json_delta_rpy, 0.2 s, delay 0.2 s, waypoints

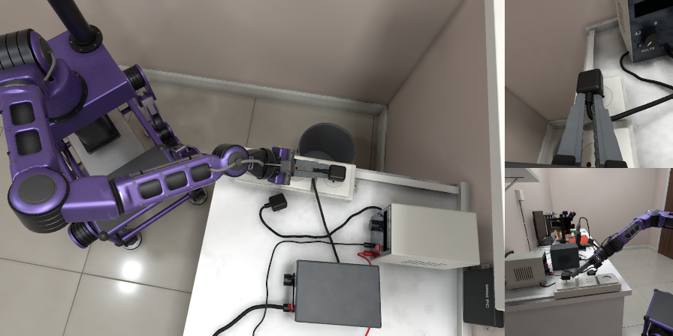R 575 429 83, 46 75 -47, 65 -65 -39, 9. Camera 707 129 934, -26 19 -95, 58 82 0

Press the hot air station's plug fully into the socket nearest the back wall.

{"arm": {"position": {"x": -7.3, "y": 3.1, "z": -4.7}, "rotation": {"roll": 0.2, "pitch": 0.5, "yaw": 0.5}, "grip": 0.00}}
